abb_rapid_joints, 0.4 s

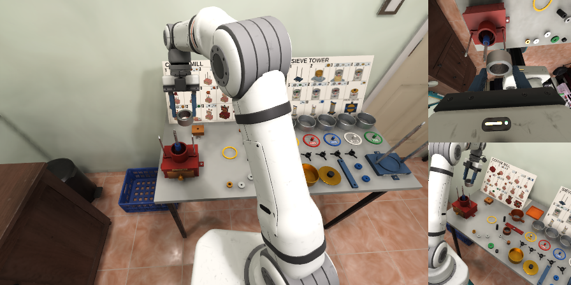R joints -31 34 78 11 94 21, 479 298 285, -48 -7 -88, 14 -99 0, 56. Torso joints 485. Base. Camera -1 157 731, 63 5 -78, 8 -100 0
MoveAbsJ [-30.8,33.9,78.3,10.7,94.5,21.1], vmax, fine, tool0;
g_MoveTo 55.5;
Set_torso [485.2];
Set_base [0.0,0.0,0.0];

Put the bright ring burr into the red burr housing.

MoveAbsJ [-34.4,34.0,78.8,12.6,93.3,24.3], vmax, fine, tool0;
g_MoveTo 44.7;
Set_base [-0.1,0.0,0.0];
